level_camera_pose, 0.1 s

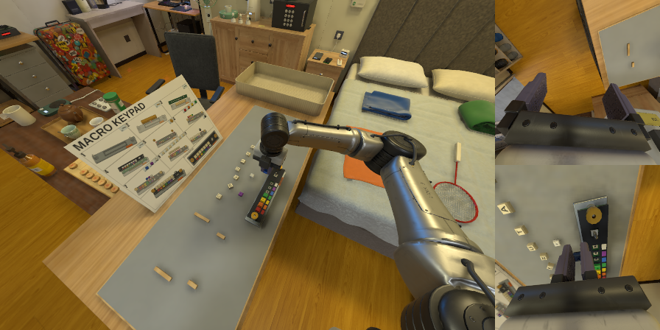R 71 479 334, 0 100 1, 88 1 -48, 13. L -449 233 -109, 0 100 0, 87 0 50, 94. Base. Head -30 54. Camera 570, 0 81 58, 100 0 0
R518620333500600501588501452013 L388558223500600500587500550094 B500500500 E500500

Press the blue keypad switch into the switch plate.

R518620323500600500588500453000 E501500
